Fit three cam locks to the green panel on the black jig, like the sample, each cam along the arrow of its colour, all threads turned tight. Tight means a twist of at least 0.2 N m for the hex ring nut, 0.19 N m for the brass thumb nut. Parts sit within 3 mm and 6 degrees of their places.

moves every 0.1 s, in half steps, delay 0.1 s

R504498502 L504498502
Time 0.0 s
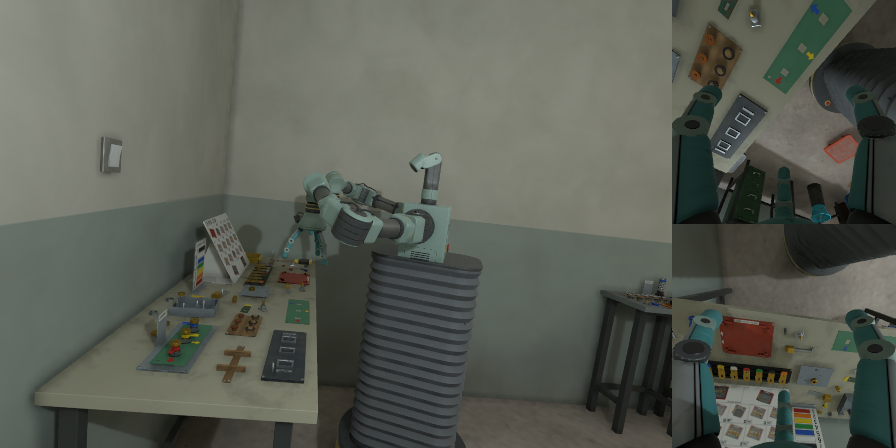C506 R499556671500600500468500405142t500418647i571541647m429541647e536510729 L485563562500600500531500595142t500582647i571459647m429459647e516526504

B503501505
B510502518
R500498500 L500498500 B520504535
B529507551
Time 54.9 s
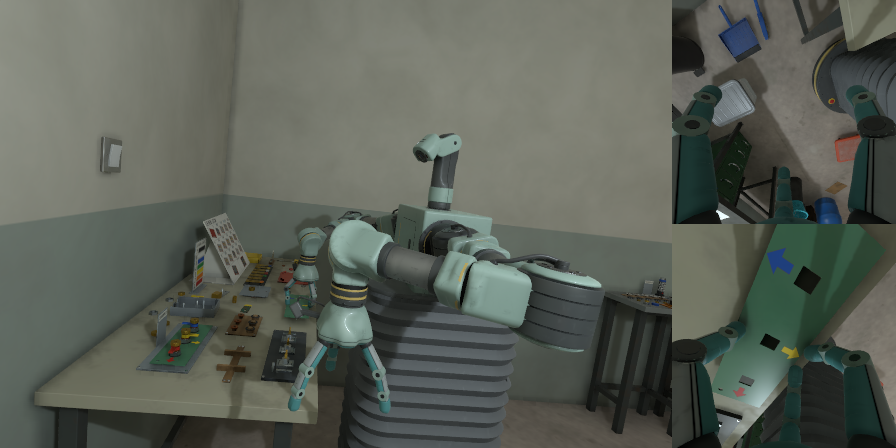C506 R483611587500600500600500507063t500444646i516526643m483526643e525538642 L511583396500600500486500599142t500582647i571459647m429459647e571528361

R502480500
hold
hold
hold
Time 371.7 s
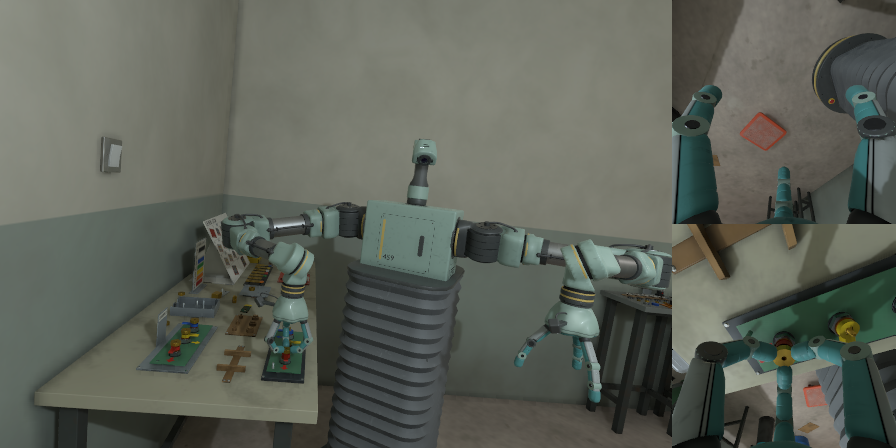C506 R481609480500600500580500560018t500483632i515509632m485509632e432544530 L630583436500600500407499537142t500582647i571459647m429459647e691528470

R500500504500642500500
R500500504500642500500
R500500504500642500500
R500500504500640500500
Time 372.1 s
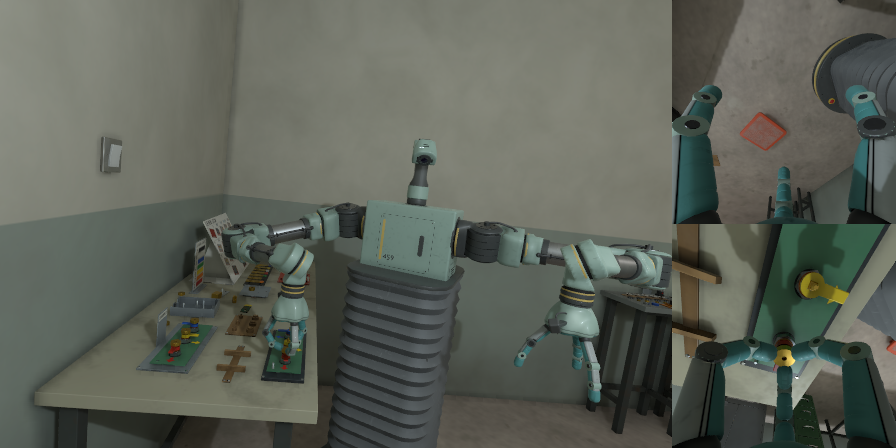C506 R481609480500600500598500478018t500483632i515509632m485509632e433552531 L630583436500600500407499537142t500582647i571459647m429459647e691528470

R500500504500632500500
R500500504500592500500e508524499
R500500504500546500500
hold
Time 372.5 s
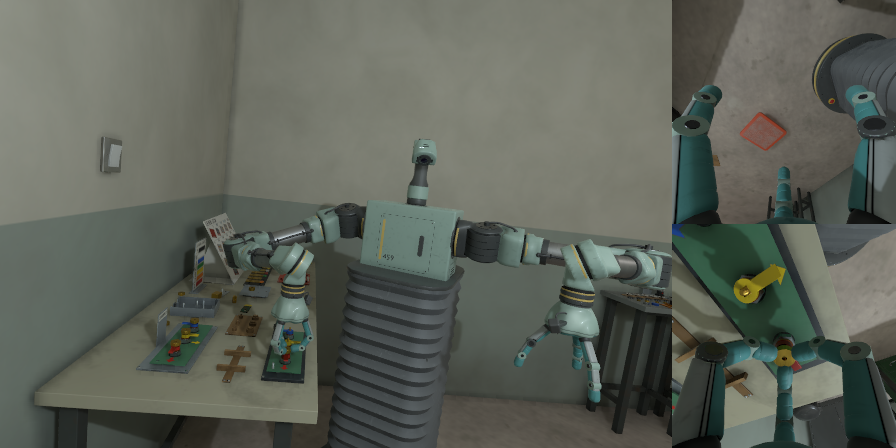C506 R481609480500600500550500414018t500483632i515509632m486509632e434559532 L630583436500600500407499537142t500582647i571459647m429459647e691528470

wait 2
Rt500507496i487495492m511493493
Rt500502499i495498498m504498498
Rt500499500i501500500m499500500
R500500502500500500500t500498500i502501500m498501500
Rt500496500i503501500m497501500
R500500502t500496500i503502500m497502500
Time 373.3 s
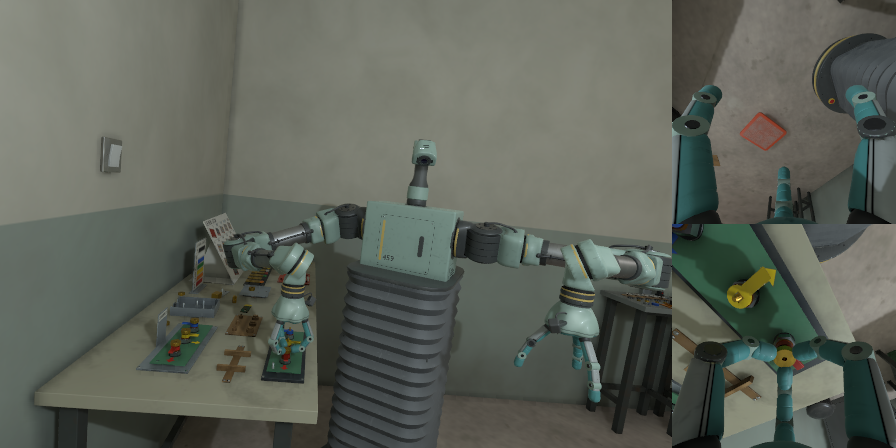C506 R481609480500600500548500412021t500482632i516510633m484510632e434559532 L630583436500600500407499537142t500582647i571459647m429459647e691528470

Ri503502500
Rt500498500i502501500m498501500
hold
Rt500499501m499500500
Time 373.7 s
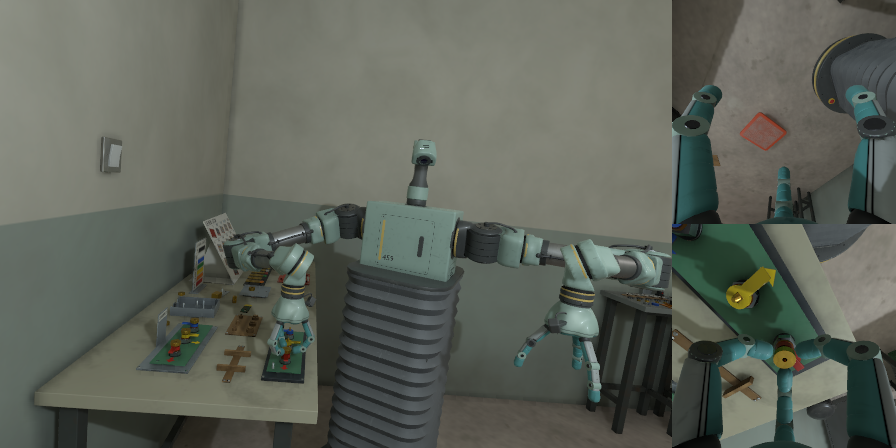C506 R481610480500600500548500412029t500478632i520512633m481512632e434559532 L630583436500600500407499537142t500582647i571459647m429459647e691528470

R500498502500492500500
R500496502500452500500
R500496502500406500500
R498496502500372500500
R498498504500362500500
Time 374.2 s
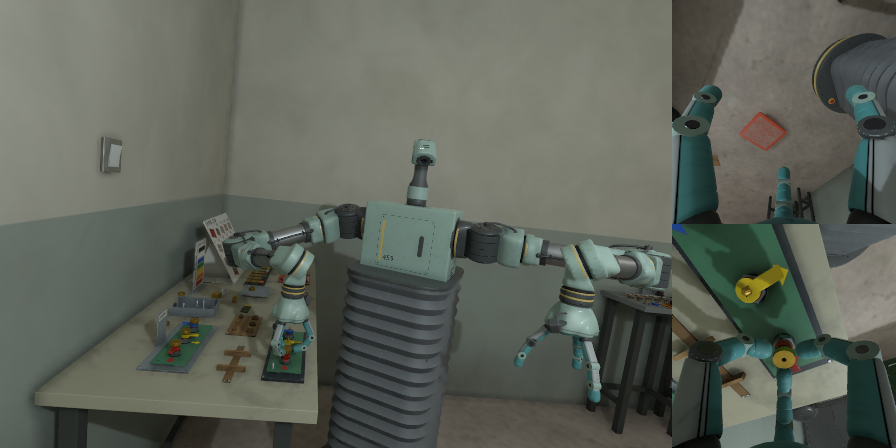C506 R481610480500600500568500427030t500477633i520512633m480512632e434556531 L630583436500600500407500537142t500582647i571459647m429459647e691528470

R498498502500360498500
R500498502500358498500
R500498502500358500500
R500498502500358500500
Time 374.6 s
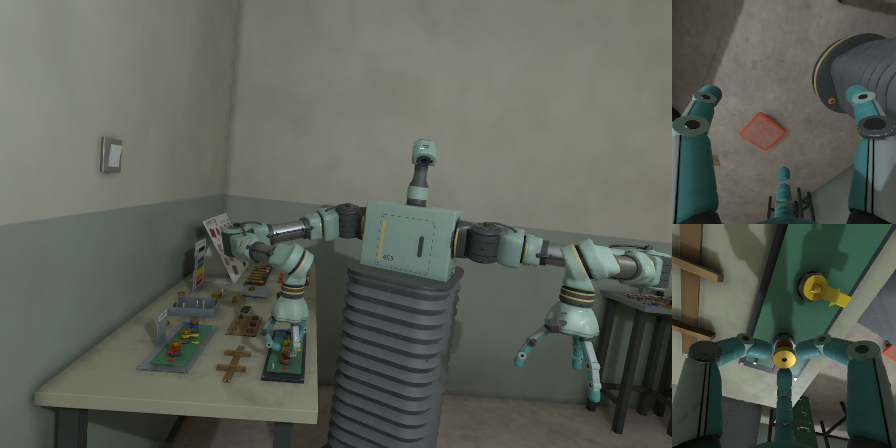C506 R481610480500600500600500503030t500477633i520512633m480512632e432549530 L630583436500600500407500537142t500582647i571459647m429459647e691528470

R500498502500360500500
R500498502500360500500
R500498502500360500500
R500496504500360500500
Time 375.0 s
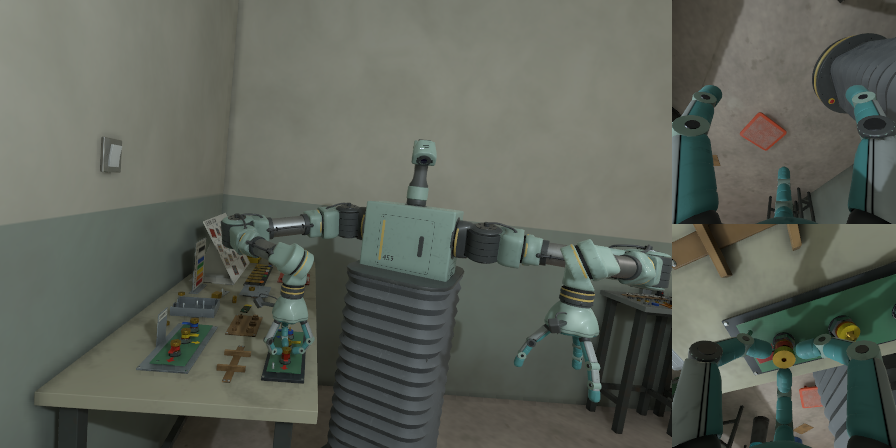C506 R481610480500600500562500578030t500477633i520512633m480512632e431542529 L630583436500600500407500537142t500582647i571459647m429459647e691528470

R500496504500360500500
R500498504500360498500
R500498502500358498500e506458485
R500498502500358500500
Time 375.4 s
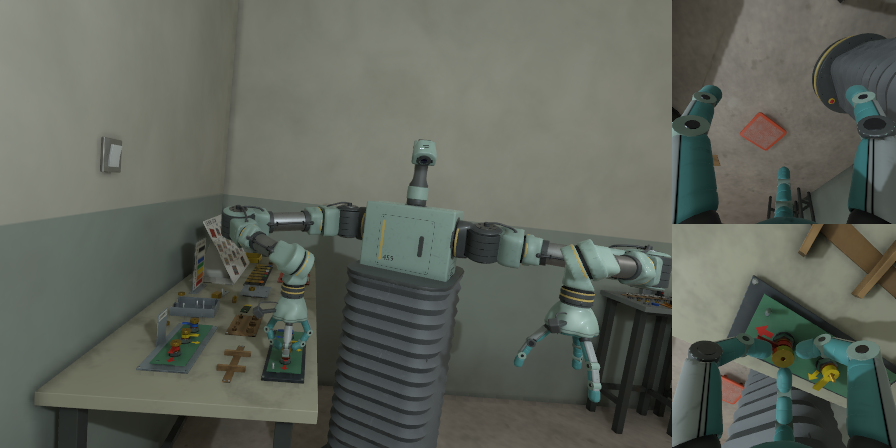C506 R481610480500600500481500598030t500477633i520512633m480512632e431536527 L630583436500600500407500537142t500582647i571459647m429459647e691528470

R500498502500360500500
R500498502500360500500
R500498502500360500500
R498498502500358498500
